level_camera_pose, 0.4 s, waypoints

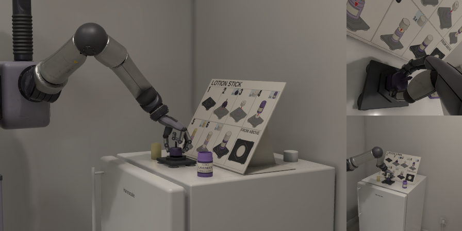R 10 272 1651, 0 100 2, 100 0 -9, 35, tips 13 13 104, 20 61 106, 5 62 105, -9 35 47. Base. Camera 320, 0 10 100, 100 0 0
R503568663500600502600500491035t500500500i500500500m500500500r500500500 B500500500

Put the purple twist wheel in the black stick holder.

R502571663500600502600500490021t501512498i499492499m500495499
